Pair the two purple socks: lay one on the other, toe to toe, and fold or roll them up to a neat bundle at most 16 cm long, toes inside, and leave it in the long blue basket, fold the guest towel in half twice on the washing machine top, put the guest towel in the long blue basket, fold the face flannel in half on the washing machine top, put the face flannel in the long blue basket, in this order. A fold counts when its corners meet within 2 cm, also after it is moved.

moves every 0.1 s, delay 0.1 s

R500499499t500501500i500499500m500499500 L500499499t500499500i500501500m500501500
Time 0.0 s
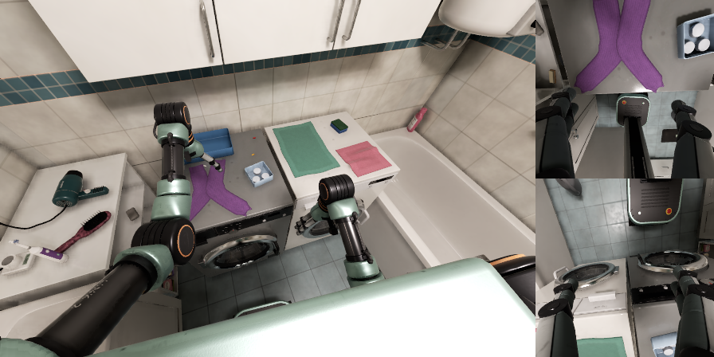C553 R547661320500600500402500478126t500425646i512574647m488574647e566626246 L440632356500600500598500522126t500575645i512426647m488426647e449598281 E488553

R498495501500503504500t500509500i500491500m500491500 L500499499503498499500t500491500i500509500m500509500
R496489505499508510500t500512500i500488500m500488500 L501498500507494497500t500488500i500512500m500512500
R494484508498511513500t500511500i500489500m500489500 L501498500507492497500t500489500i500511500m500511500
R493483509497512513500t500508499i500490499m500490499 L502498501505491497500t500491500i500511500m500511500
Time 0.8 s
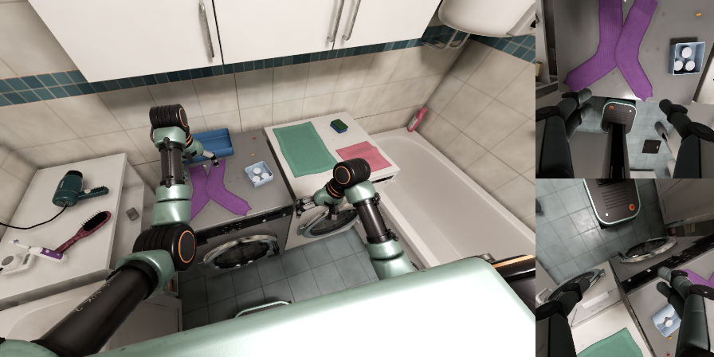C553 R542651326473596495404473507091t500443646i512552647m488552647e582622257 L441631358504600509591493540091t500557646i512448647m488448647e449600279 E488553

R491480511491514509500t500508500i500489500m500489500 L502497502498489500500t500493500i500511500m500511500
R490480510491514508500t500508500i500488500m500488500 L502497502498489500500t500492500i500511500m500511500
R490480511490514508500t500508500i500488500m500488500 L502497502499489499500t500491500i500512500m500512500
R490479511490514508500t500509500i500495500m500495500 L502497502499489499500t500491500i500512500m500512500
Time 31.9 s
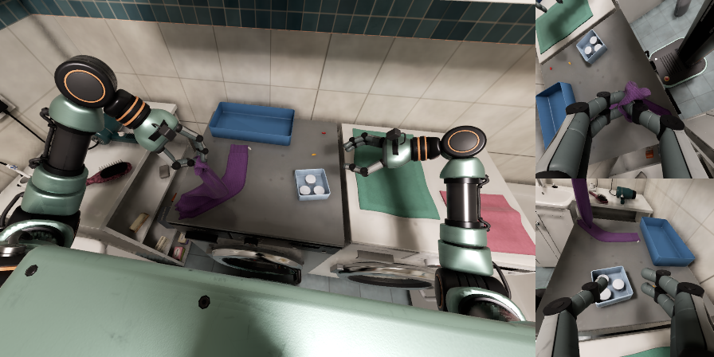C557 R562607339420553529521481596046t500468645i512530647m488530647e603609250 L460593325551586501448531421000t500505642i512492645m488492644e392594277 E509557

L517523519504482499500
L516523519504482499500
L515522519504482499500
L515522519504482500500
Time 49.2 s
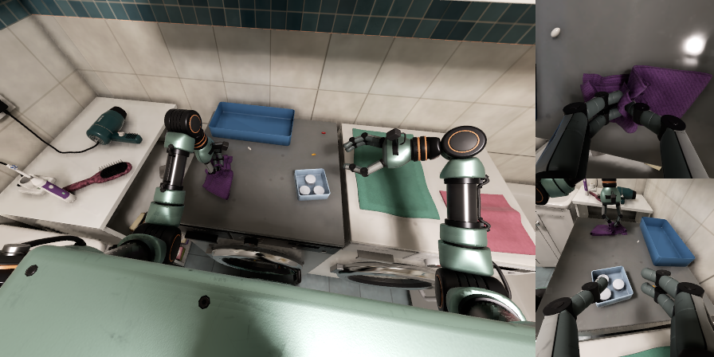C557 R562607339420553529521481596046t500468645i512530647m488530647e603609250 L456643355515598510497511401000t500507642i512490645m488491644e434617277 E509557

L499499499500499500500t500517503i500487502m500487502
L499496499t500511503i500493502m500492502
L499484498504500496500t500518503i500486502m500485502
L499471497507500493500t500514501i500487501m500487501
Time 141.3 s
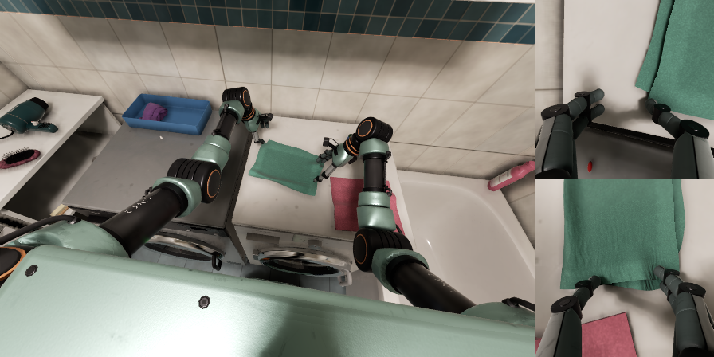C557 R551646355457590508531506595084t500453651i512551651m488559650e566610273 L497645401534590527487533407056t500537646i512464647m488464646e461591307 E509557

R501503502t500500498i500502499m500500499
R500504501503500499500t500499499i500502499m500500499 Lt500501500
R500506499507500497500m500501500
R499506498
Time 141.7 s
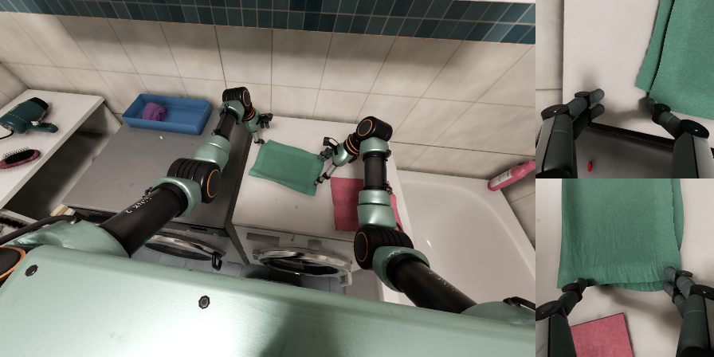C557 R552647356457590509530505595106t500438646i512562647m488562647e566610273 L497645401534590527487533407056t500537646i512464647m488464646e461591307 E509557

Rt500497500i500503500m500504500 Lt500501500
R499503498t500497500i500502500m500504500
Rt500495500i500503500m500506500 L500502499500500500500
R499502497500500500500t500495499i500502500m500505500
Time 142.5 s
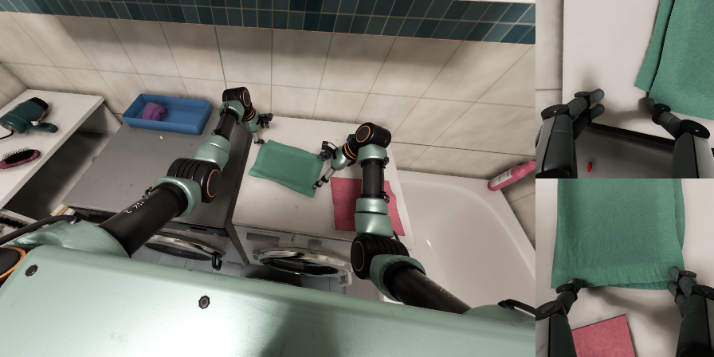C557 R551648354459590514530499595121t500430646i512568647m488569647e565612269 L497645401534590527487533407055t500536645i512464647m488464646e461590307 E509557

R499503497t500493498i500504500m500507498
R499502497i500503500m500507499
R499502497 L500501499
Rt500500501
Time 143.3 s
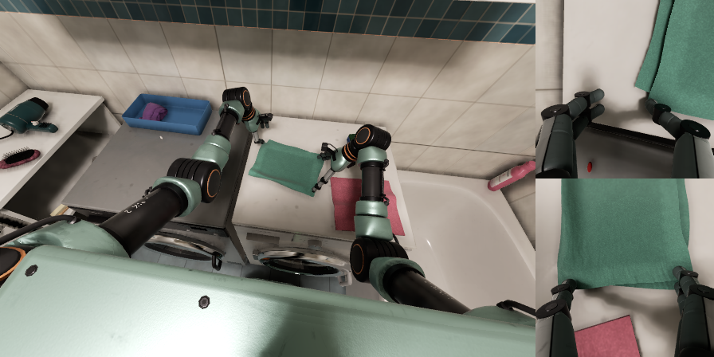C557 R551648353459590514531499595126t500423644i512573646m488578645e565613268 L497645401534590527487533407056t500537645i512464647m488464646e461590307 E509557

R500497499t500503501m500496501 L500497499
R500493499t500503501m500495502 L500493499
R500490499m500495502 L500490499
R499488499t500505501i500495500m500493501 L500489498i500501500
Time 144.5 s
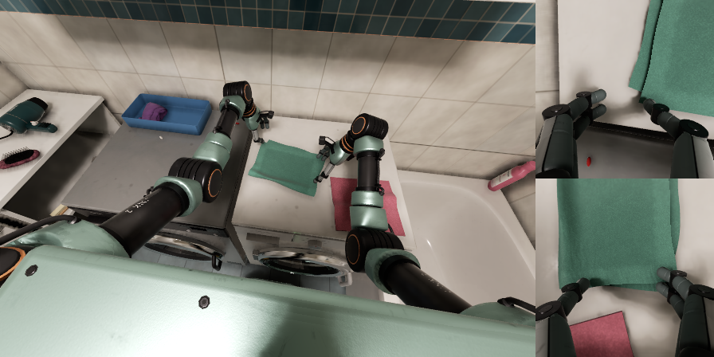C557 R551644356466593511530499595090t500443646i512550647m488550647e561610272 L497642397531593521484527405051t500535645i512466646m488466646e462590307 E509557

R500499504499499496500t500508500i500488500m500488500 L500500493497501502500
R500499504499500496500t500509500i500488500m500488500 L500500494497501502500
R500499504499500496500t500509500i500495500m500495500 L500500493497501501500
R499498504500499496500t500509500i500495500m500495500 L499499493497502501500
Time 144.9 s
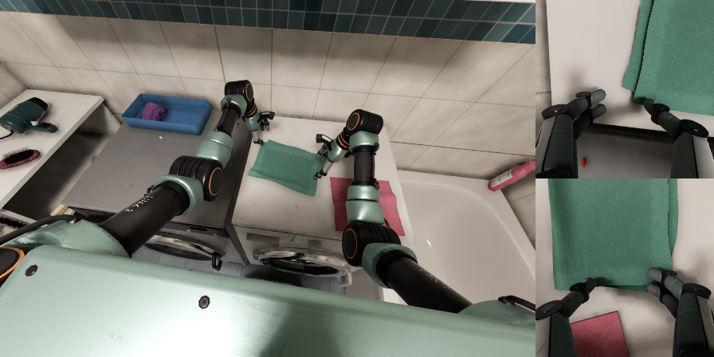C557 R551644358470595509529500596068t500452646i512537647m488537647e560608275 L497642395529594517482522404052t500535646i512466646m488466646e462589307 E509557

R499499504500499496500t500509500i500497500m500497500 L499500493497502502500
R499499504499500497500t500504499i500496499m500496499 L500499493497501502500
R500499505499500497500t500515497i500486497m500486497 L500499493497501502500
R500499504499499496500t500505500i500499500m500499500 L500499494497501502500
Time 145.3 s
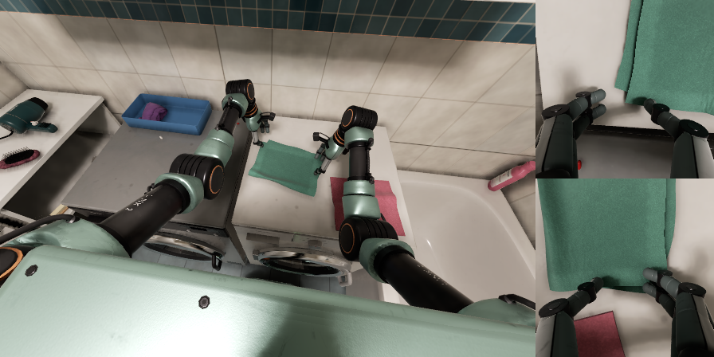C557 R550644360475597508528499596053t500462646i512532647m488533647e558606278 L497643393527595511480517404052t500535646i512466646m488466646e463588308 E509557

R500499504499499496500t500503500i500499500m500499500 L500500493497501501500
R499498504499500496500t500498501i500506501m500506501 L500500493497501501500
R499498504500500496500 L500500493497501502500
R499499504500499497500 L500499493497501502500
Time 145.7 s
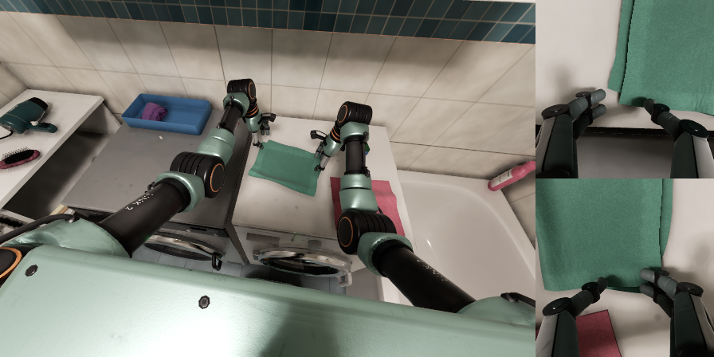C557 R550644362481598506528499596044t500468645i512529646m488529646e556603281 L497643390525596507478512403052t500535646i512466646m488466646e463587308 E509557

R500499505499499497500 L500499492497501501500
R500499504499500496500 L500499493498501501500
R500499504499500496500 L500500493497501502500
R499498504499500496500 L500500493497501502500
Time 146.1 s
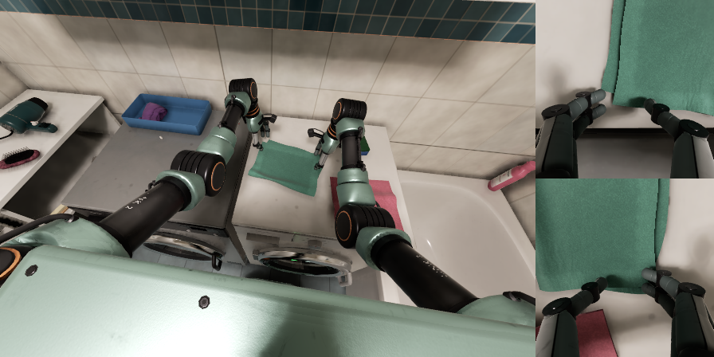C557 R550644365486599505527499596047t500467645i512531646m488531646e555600283 L497643388523597502476508403052t500535646i512466646m488466646e464586309 E509557

R500499504499499496500 L500499493497501502500
R500499505500499496500 L499499493497501501500
R500499505500500497500 L499499493497501501500
R499498503499500497500 L499499493497501502500
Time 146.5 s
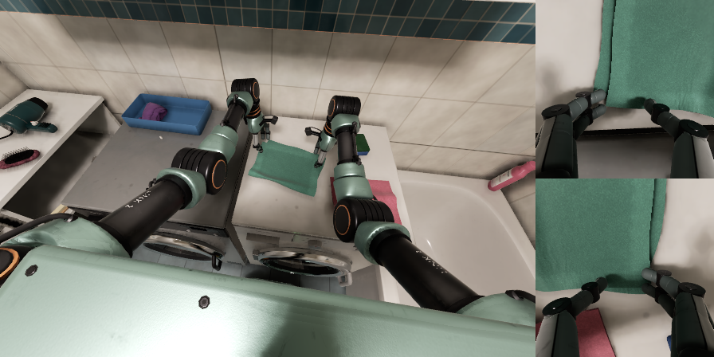C557 R551644367492600504526499597047t500467645i512531646m488531646e554597286 L497644385521598497475503403052t500535646i512466646m488466646e465585309 E509557

R499498501 L500499495
L500499497
hold
hold
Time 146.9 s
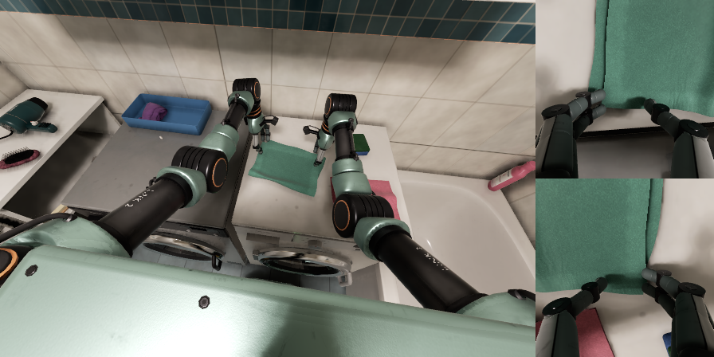C557 R550644368494600503526499597047t500467645i512531646m488531646e553595287 L497644384519598495474500403052t500535646i512466646m488466646e465584310 E509557

R500503498 L500503496
R500508497 L500507495
R500510496 L500510496
R500509497 L500509497
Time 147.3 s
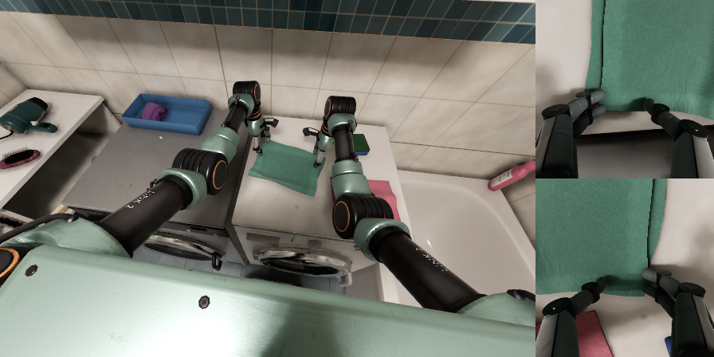C557 R550646368494600503526499597047t500467645i512531646m488531646e553596287 L497646383519598495474500403052t500535646i512466646m488466646e465585309 E509557

R500505498
R500503499
Rm500500501 L500503498
Rt500499501i500500501
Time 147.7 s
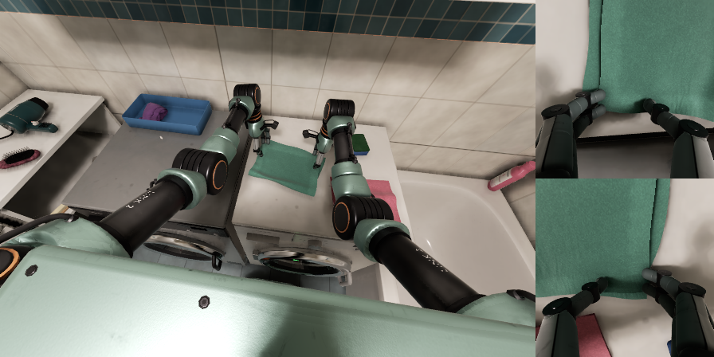C557 R550647368494600503526499597047t500468645i512531646m488532646e553596287 L497648384519598495474500403052t500535645i512466646m488466646e466585310 E509557

Lm500500501
Rt500503501i500497501m500496501 Lt500496500i500504500m500504501
Rt500512500i500488500m500488500 Lt500488500i500512500m500512500
Ri500488500m500488500 Lm500512500
Rt500513500i500487500m500487500 L499502498t500488500i500512500m500512500
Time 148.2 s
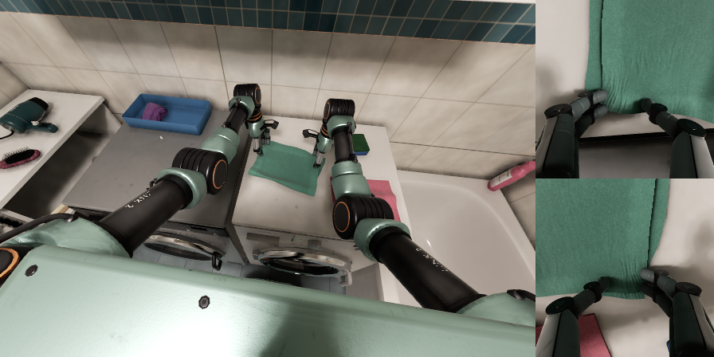C557 R550647368494600503526499597037t500472646i512526647m488526647e553596287 L497648384519598495474500403041t500529646i512471647m488471647e466585310 E509557

Rt500506499i500495499m500495499 Lt500489500i500511500m500512500
Rt500517494i500487496m500487496 Lt500489497i500508498m500507498
R500503498t500526488i500479492m500480492 Lt500479491i500516494m500515494
Rt500527487i500478491m500479491 Lt500472486i500522491m500521491
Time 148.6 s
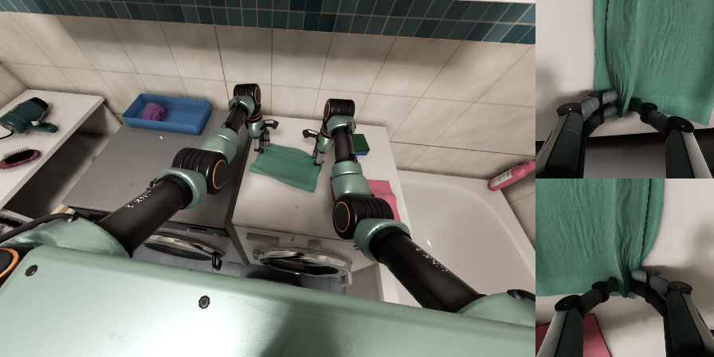C557 R550647368494600503526499597012t500485643i512515645m488515645e553596287 L497648384519598495474500403017t500517644i512482646m488484645e465585310 E509557

R500501499501500500500t500518491m500483493 Lt500477488m500518493
R500500498t500514494i500488496m500487496 Lt500482490
Rt500510496i500491497m500490497 Lt500483491m500512495
Rt500507498i500493498m500492498 Lt500484492i500515494m500511496
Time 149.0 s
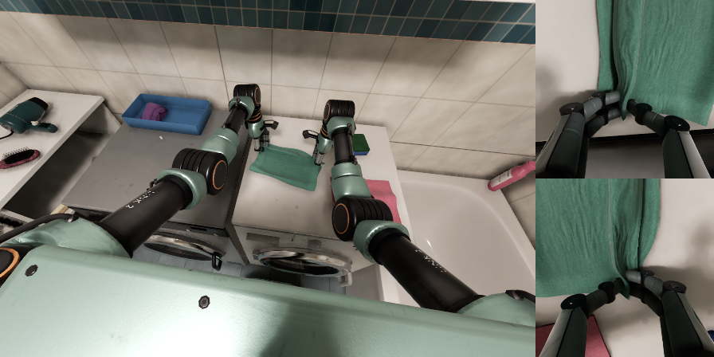C557 R550648368494600504526498597001t500492642i512509644m488510644e553597286 L497648383519598495474500403004t500510642i512487645m488490643e465585309 E509557

Rt500510496i500491497m500491497 Lt500483492i500516494m500512496
Rt500518491i500485493m500484493 Lt500482491i500518493m500513495
Rt500520489i500483492m500482492 Lt500481490m500514495
Lt500480489i500519492m500515494
Ri500483492m500482492
Rt500520489i500483492 Li500519492
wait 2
L500500498t500486493i500514494m500510496
Ri500482492 Lt500497500i500505499m500501501
Lt500506503i500498501m500494502
Rm500482491 L499500498500500499500t500507503i500498501m500494502
L497500499498500494500t500506502i500498501m500494502
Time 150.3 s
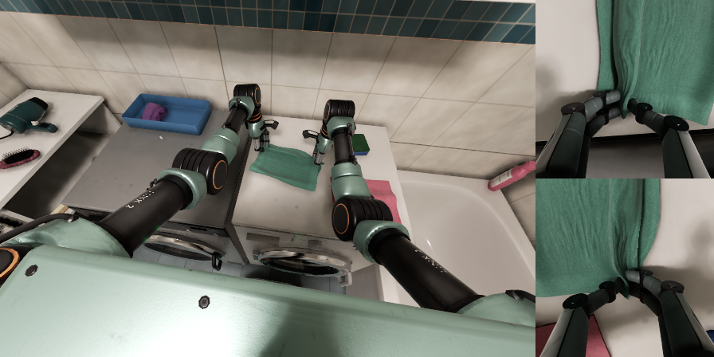C557 R550647368494600504525498597000t500492643i512508645m488509645e553597286 L497648383519598495474500403007t500512644i512486646m488489645e466585309 E509557

Rt500521488 L495500499496500488500t500505502i500498501m500495502
L494500500496500485500t500504501
L494500500496500485500
L494500499496500484500m500496501
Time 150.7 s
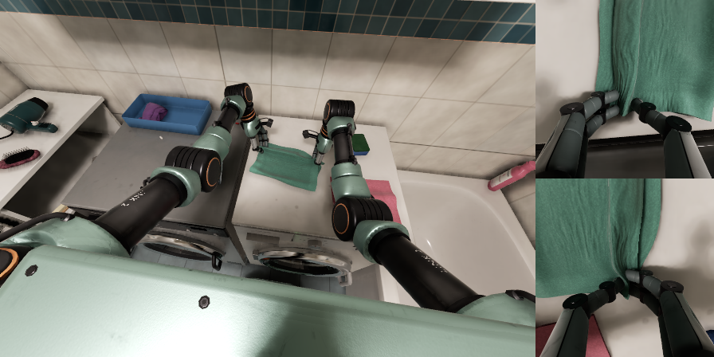C557 R550647368494600504525498597000t500492643i512508645m488509645e553597286 L496647384533594491474500403016t500518646i512484647m488485646e461584311 E509557

L495500499497500485500i500501499
L497500499499500491500
Lt500499500
hold
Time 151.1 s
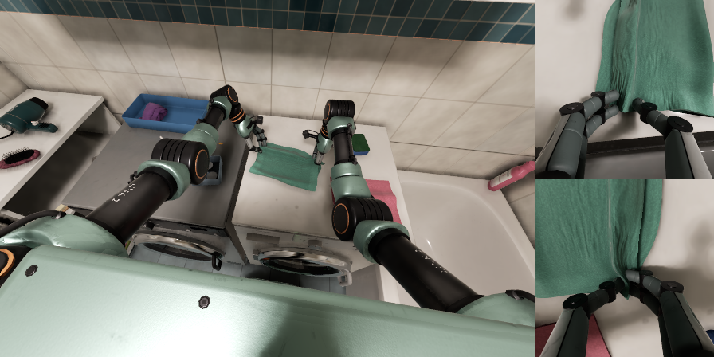C557 R550647368494600504526498597000t500492643i512508645m488509645e553597286 L495647384550586488474501404018t500519646i512484646m488484646e455582314 E509557

Ri500482491 Lt500495500i500503501m500502501
Lt500494499i500504500m500504500
Lt500493499i500504500m500505500
Lt500494500i500505500m500505500
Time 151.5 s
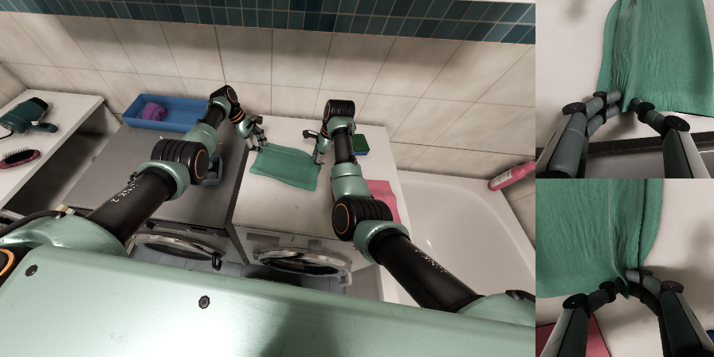C557 R550647368494600504526498597000t500492643i512508645m488509645e553597286 L495647384551585488474502403011t500515646i512487647m488486647e455582314 E509557

Lt500494500i500505500m500505500
Lt500494500i500505500m500505500
Lt500493499i500506499m500506500
Lt500497499i500507499m500506500
Li500508499m500502499
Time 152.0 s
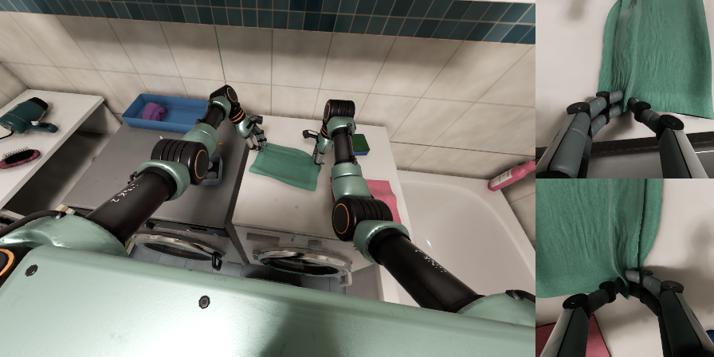C557 R550647368494600504526498597000t500492643i512508645m488509645e553597286 L495647384551585488474502404005t500511647i512489648m488489648e455582314 E509557

Lt500490496i500507497m500506497
Lt500478489i500515492m500514493
Lt500469483i500522488m500522490
Lt500468481i500524487m500523488
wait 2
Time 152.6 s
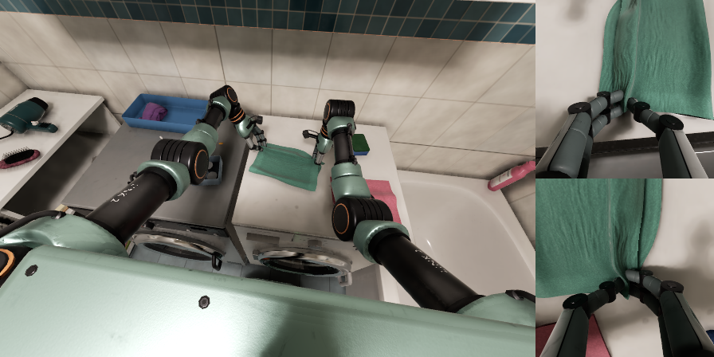C557 R550647368494600504526498597000t500492643i512508645m488509645e553597286 L495647384551585488474502403002t500510646i512490648m488492646e455582314 E509557

R500501499 L499499498
R500500499
R500499499 L499498498
R500497499 L500496498
R501491503504500501500 L500491501503500499500
R502485507508500502500 L500485504507500498500
R503481509510500503500 L500483505509500497500
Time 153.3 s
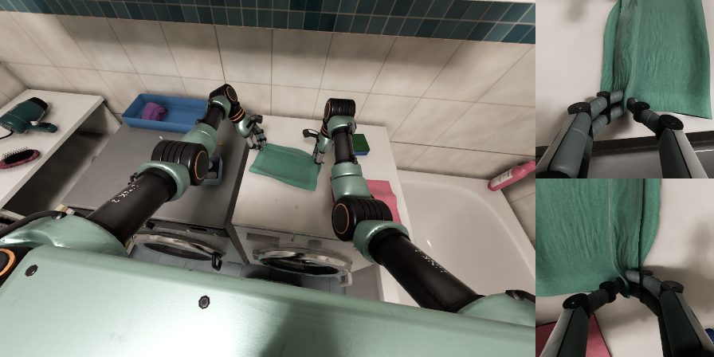C557 R550646368494600506525496597000t500492643i512508645m488509645e553597285 L495645385551585489474503403002t500510646i512490648m488492646e454583312 E509557

R502482508510499504500 L501483505509500497500
R502488505m500482491 L501489503506500498500
R501495501502500501500 L500495500
hold
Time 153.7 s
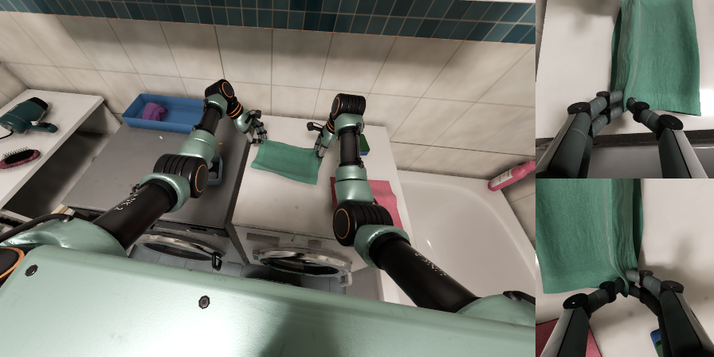C557 R551639372489598518525485596000t500492642i512508645m488509645e554599284 L495639388554584499474515404002t500509646i512490648m488492646e453589309 E509557

hold
hold
hold
hold
R502503508507498500500 L502503505507498500500
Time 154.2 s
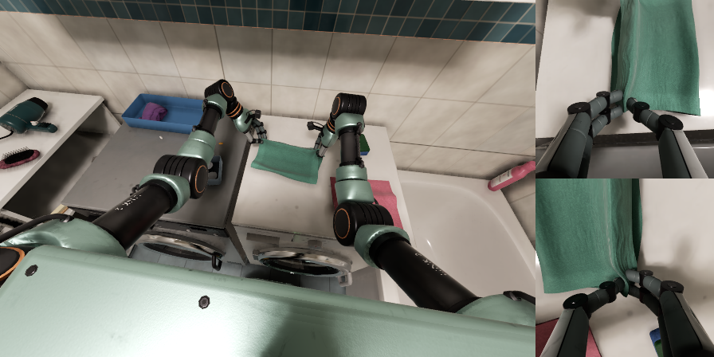C557 R551639372489598518526485596000t500492642i512508645m488509645e554599284 L495639387554584499474515404002t500509646i512490648m488492646e453590309 E509557

R504508518514496500500 L503507512514496500500
R506509522516495501500 L504508514516495501500
R506508524517495501500 L504507516517495501500
R506506526517495501500 L504505518517495500500
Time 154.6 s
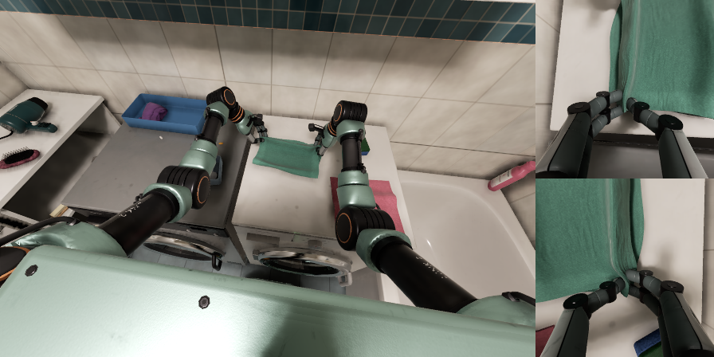C557 R553642381487593535520468593000t500493642i512508645m488509645e556602282 L496642393553583517480532408001t500509646i512489648m488492646e454595305 E509557

R506505528517495500500 L504504521516495500500
R506501530516495500500 L504502523515495501500
R505500531515495500500 L504500526515495501500
R506499531515496501500 L504499526515495500500i500526486
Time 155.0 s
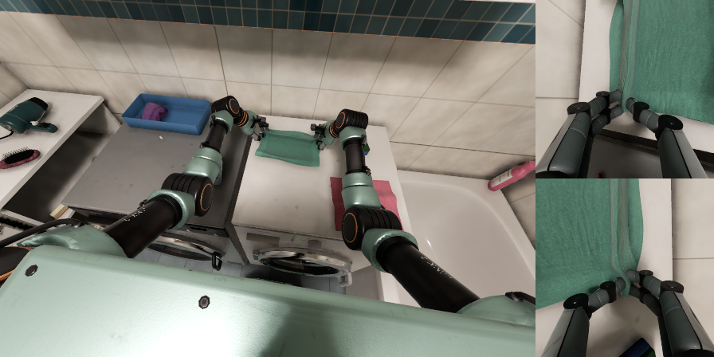C557 R555644394483582554514448584000t500493642i512508645m488509645e559602282 L498644404550577539486552416001t500509646i512489648m488491646e455598302 E509557

R505497528513496501500 L504496523513495500500
R502486512506497501500 L501486508506497501500
R500474496499498501500 L499474494499498501500
R498468485495500501500 L497469484495499501500
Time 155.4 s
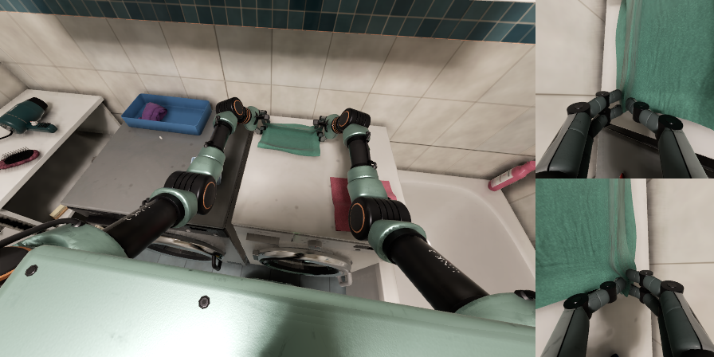C557 R556641403479575563511438577000t500493642i512508645m488509645e562598285 L499641411547572552489563423001t500509646i512489648m488491646e457597302 E509557

R497470483494500501500 L497470483494500501500
R498481489495500501500 L498481489495500501500
R500494496
L500499499
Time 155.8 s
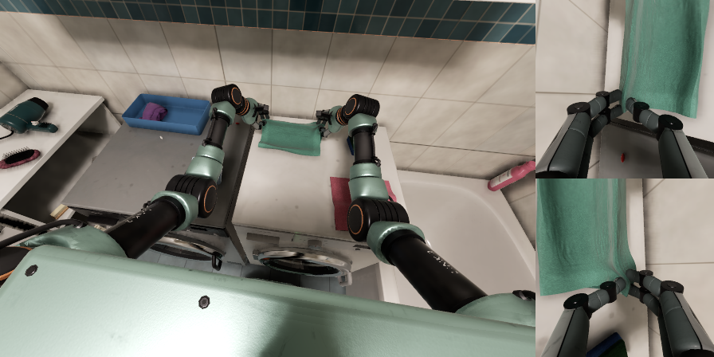C557 R555631398478579558511443582000t500493642i512508645m488509645e562598286 L498631406546576547489557418001t500509646i512489648m488491646e458599301 E509557

L500499499
hold
hold
hold
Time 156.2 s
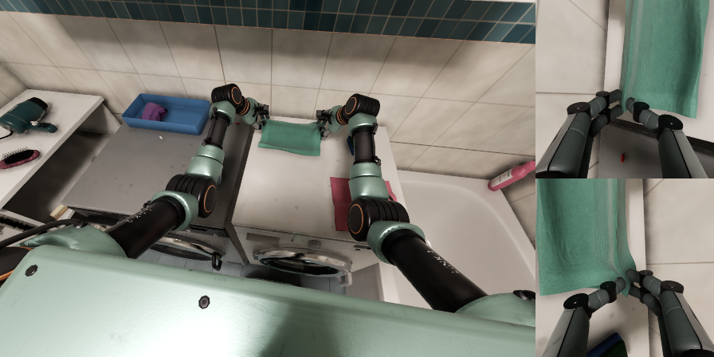C557 R555631398478579557511444582000t500493642i512508645m488509645e562598286 L498631406546576546489556418001t500509646i512489648m488491646e458598301 E509557

hold
hold
hold
R498484486494499502500 L498485486493501499500
R497471473487499504500 L496471474485502499500
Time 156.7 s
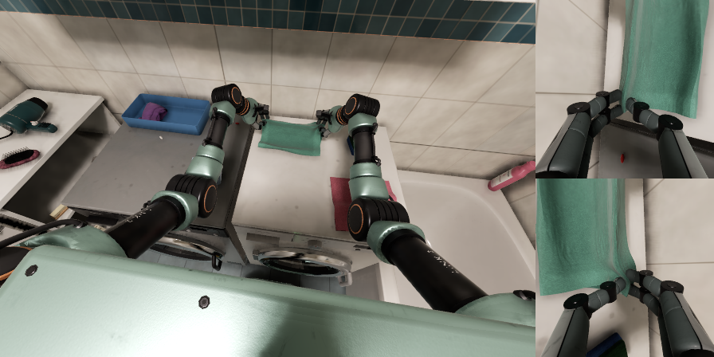C557 R555631397477579556512445583000t500493642i512508645m488509645e562598285 L498631405546577545489555417001t500509646i512489648m488491646e458598301 E509557

R496464468484499505500 L494464469482502499500
R496465467484499505500 L494465467481502499500
R495469466484499506500 L494470466481501499500
R495475464484500506500 L495474464482501498500
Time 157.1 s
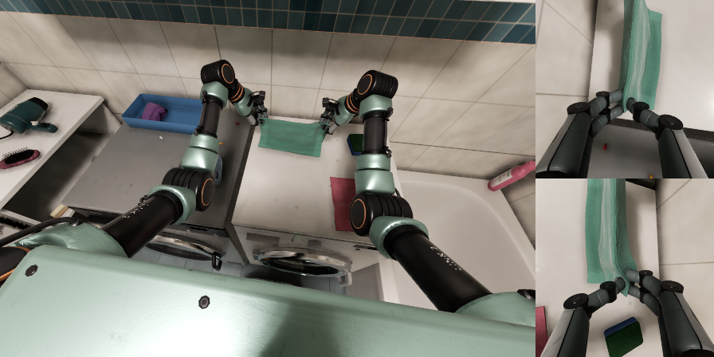C557 R554617384471588538513464592000t500493642i512508645m488509645e563596288 L496618392548584524488533406001t500509646i512489648m488492646e456596304 E509557

R495489461485500506500 L494489461483502498500
R495506460489499506500 L494506460486502498500
R495520461493499506500 L494520461490501498500
R495528464495500505500 L494527464493500498500
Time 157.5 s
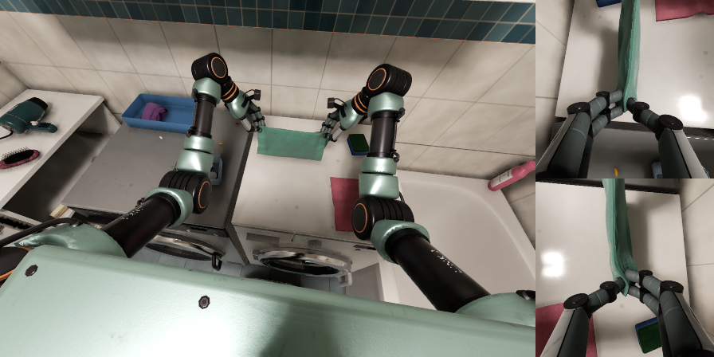C557 R551616368464591522515483597000t500493642i512508645m488509645e564598286 L494616376551586504487513402001t500509646i512489648m488492646e454597302 E509557

R496531466496500504500 L495531467495500498500
R496531468496499504500 L495531468495501498500
R496531468495499504500 L495531468495501498500
R496530469495499503500 L495530468495500499500
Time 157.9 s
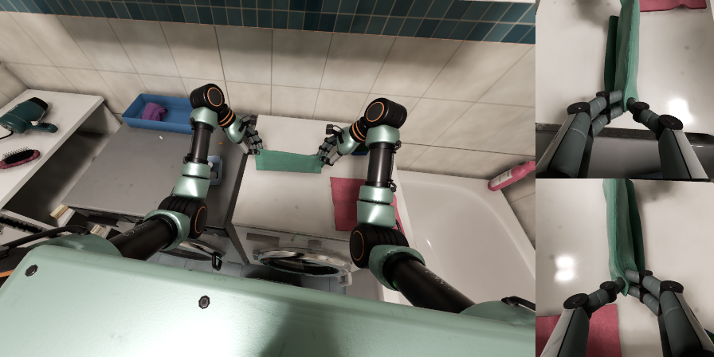C557 R550629354458589516516490598000t500493642i512508645m488509645e564609274 L492629362553584498487506401001t500509646i512489648m488492646e451608291 E509557

R496528468495499504500 L495528468496500499500
R496526468496499505500 L495525468497500498500
R496522469497499506500 L496522469498500498500
R497517472499499507500 L496517472499500498500t500471482i500525487
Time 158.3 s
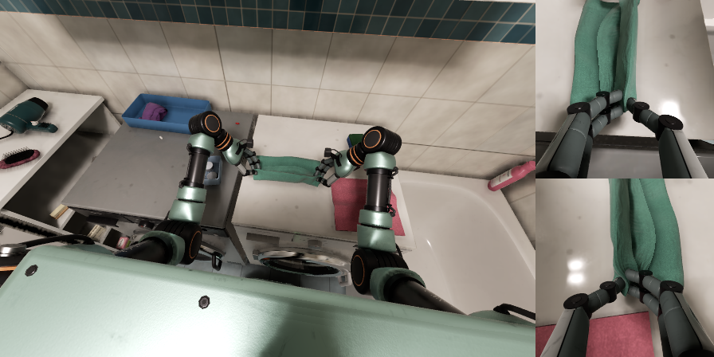C557 R548641341452587510515497599000t500493642i512508645m488509645e565616262 L490641348555583494487501401001t500509646i512489648m488492646e447616279 E509557

R498510482t500512493i500490495m500489495 L498510483t500480488i500517491m500513493
R499504492499500502500t500500499i500499499m500499499 L499503493t500492495i500508496m500505497
R499503489499500503500t500483503i500515502m500515502 L498501490500500499500t500510499i500492499m500490500
R498502481500500505500t500490503i500509502m500508502 L496500481500500497500t500504500i500498499m500496501
